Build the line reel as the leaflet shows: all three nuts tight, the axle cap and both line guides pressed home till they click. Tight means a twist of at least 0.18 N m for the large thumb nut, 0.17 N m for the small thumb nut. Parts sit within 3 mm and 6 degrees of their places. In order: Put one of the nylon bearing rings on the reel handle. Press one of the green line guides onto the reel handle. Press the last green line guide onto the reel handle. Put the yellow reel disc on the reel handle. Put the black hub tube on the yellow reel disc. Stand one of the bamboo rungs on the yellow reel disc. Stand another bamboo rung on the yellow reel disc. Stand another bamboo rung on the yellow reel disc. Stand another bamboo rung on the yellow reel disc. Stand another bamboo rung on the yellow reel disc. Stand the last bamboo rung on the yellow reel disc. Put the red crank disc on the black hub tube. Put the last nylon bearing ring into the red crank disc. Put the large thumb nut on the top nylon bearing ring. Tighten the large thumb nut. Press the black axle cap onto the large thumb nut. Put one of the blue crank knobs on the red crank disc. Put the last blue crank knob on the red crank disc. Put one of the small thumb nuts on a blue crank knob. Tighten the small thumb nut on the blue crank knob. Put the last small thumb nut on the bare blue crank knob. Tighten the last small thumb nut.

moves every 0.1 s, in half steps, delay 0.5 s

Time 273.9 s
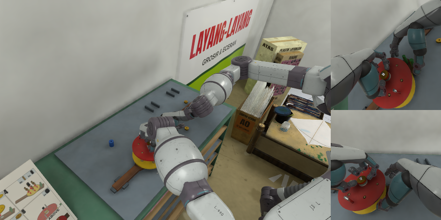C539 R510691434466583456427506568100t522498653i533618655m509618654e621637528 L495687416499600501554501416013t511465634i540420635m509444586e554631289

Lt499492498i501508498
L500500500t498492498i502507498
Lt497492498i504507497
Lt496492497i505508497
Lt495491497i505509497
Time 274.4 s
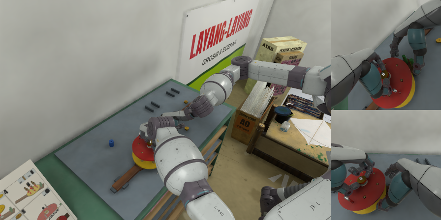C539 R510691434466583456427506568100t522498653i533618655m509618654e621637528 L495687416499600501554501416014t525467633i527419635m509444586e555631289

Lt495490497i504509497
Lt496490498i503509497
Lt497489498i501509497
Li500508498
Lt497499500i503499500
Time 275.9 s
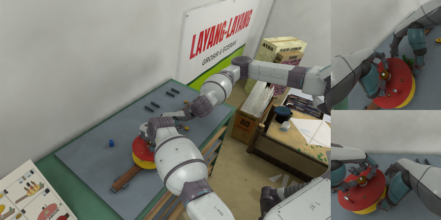C539 R510691434466583456427506568100t522498653i533618655m509618654e621637528 L494687416499600501554501416014t513466634i538419635m509444586e554631289

hold
Lt497492498i503507498
Lt496492498i504507498
Lt495491498i505508497
Lt496491498i505509497
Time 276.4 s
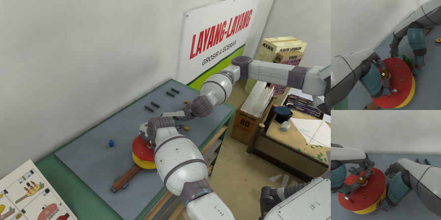C539 R510691434466583456427506568100t522498653i533618655m509618654e621637528 L495687416499600501554501416014t525466633i527420634m509444586e555631289

Lt496490497i504509497
Lt497489497i503509497
Li501509497
Lt497498500i503501500
Lt496501500i503497500
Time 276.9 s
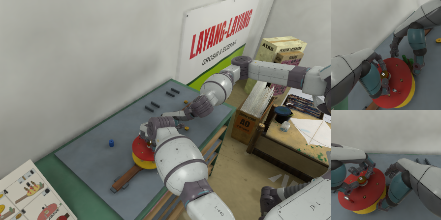C539 R510691434466583456427506568100t522498653i533618655m509618654e621637528 L495687416499600501554501416012t520465634i531421635m509444586e555631289

Lt497503500i503496500
Lt501503500i499495500
Lt508504500i494494500
Lt513504500i488495500
Lt513503500i487496500
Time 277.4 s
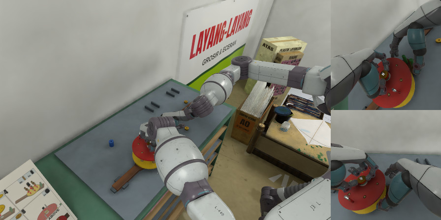C539 R510691434466583456427506568100t522498653i533618655m509618654e621637528 L495687416499600501554501416007t512462633i540425635m509444586e555631289

Lt509500500i492500500
Lt504496499i496505499
Lt502492498i500510498
Lt499492498i501510498
hold
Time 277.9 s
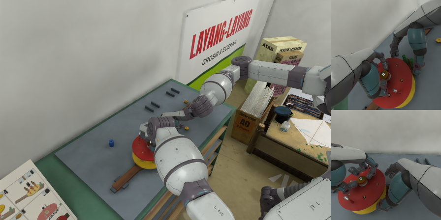C539 R510691434466583456427506568100t522498653i533618655m509618654e621637528 L495687416499600501554501416016t517467633i535417635m509444586e554631289

Lt498493498i502507498
Lt497492498i503507497
L500502500t496492498i505508497
Lt495491498i505508497
Lt495490497i504509497
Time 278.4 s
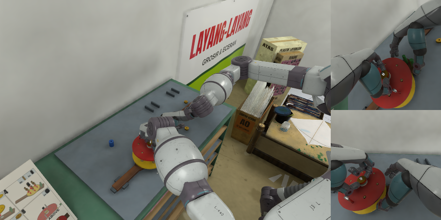C539 R510691434466583456427506568100t522498653i533618655m509618654e621637528 L495687416499600501554501416013t524466633i527421635m509444586e555631289

Lt496490497i503509497
Lt498489498
Lt497497500i503502500
Lt497500500i503499500
Lt497502500i504497500
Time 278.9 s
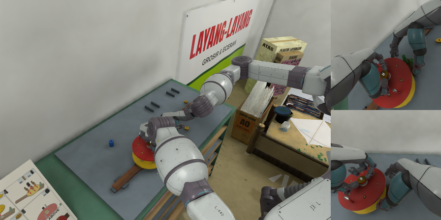C539 R510691434466583456427506568100t522498653i533618655m509618654e621637528 L495687416499600501554501416011t518465634i534422635m509444586e555631289

Lt499502500i502496500
Lt504503500i496494500
Lt511504500i490494500
Lt514504500i487495500
Lt512502500i490499500
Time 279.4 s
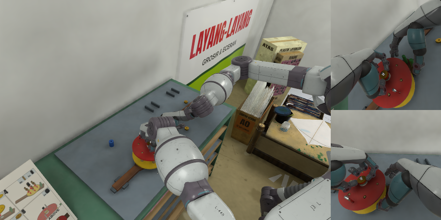C539 R510691434466583456427506568100t522498653i533618655m509618654e621637528 L495687416499600501554501416009t510463634i540424635m509444586e555631289

Lt506498499i494504499
Lt502493498i498508498
Lt501491498i500510498
Lt499492498i502508498
Lt498493498
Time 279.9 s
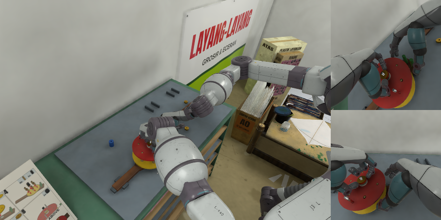C539 R510691434466583456427506568100t522498653i533618655m509618654e621637528 L495687416499600501554501416018t521468634i530416635m509444586e555631289

Lt497493498i503507498
Lt496492498i504508498
Lt495492498i505508498
Lt495491498i505509497
Lt496490498i504509497
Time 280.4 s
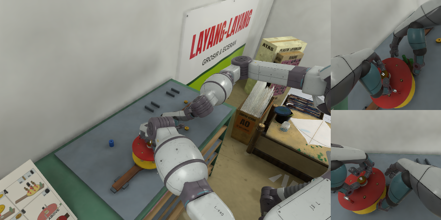C539 R510691434466583456427506568100t522498653i533618655m509618654e621637528 L495687416499600501554501416012t525465633i527421635m509444586e555631289

Lt497489498i502509497
hold
Lt497499500i502500500
Lt497502500i504497500
Lt497503500i503496500
